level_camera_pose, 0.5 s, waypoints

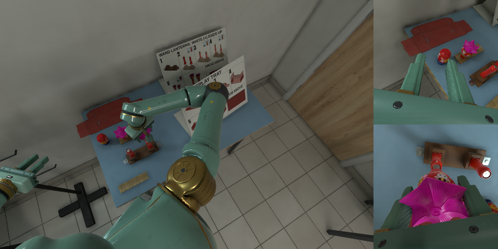R -166 794 305, 1 100 0, -65 1 -76, 60. L -516 698 167, 18 54 82, 98 -1 -21, 30. Base. Camera 997, 3 91 41, 100 -3 0
R459699326501600500435501424060 L371674292518554582598499479030 B500500500

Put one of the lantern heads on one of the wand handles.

R459702326501600501435501424050
